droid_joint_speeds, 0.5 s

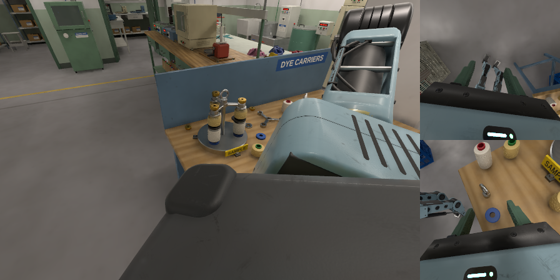R joints 32 118 -112 99 -139 -67 8, 70 -591 96, 59 42 -69, 57 -82 0, 73. L joints 125 56 -81 120 -73 104 -96, 398 253 317, 0 1 -100, 31 -95 -1, 64. Torso joints 450. Base. Head -66 38. Camera 123 -79 578, 32 -72 -61, -91 -41 0

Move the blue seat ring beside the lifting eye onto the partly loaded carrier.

[0.01, -0.09, 0.00, -0.02, 0.03, 0.05, -0.05, 0.34, 0.00, 0.00, 0.00, 0.00, 0.00, 0.00, 0.00, 0.42, 0.000, 0.000, 0.000, 0.000, 0.00, 0.00]
